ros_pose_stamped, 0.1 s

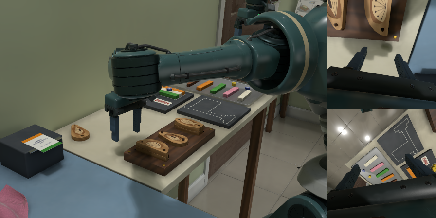R 412 -64 1061, 0 0 -100, 0 100 0, 110. L 342 430 881, 1 0 -100, -28 96 -1, 67. Base. Camera -534 848 1384, 78 -48 -41, -51 -86 4
right_pose: {position: {x: 0.4117, y: -0.0637, z: 1.0605}, orientation: {x: 0.000, y: 1.000, z: 0.000, w: 0.000}}
right_gripper: {position: 0.1100}
left_pose: {position: {x: 0.3424, y: 0.4295, z: 0.8813}, orientation: {x: -0.141, y: 0.990, z: -0.002, w: 0.003}}
left_gripper: {position: 0.0673}
base: {forward: 0.0000, left: 0.0000, turn_left: 0.000}

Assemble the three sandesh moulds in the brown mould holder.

right_pose: {position: {x: 0.4117, y: -0.0638, z: 1.0605}, orientation: {x: 0.000, y: 1.000, z: 0.000, w: 0.000}}
left_pose: {position: {x: 0.3865, y: 0.4580, z: 0.8813}, orientation: {x: -0.094, y: 0.996, z: 0.002, w: 0.006}}
base: {forward: -0.0001, left: 0.0000, turn_left: 0.000}
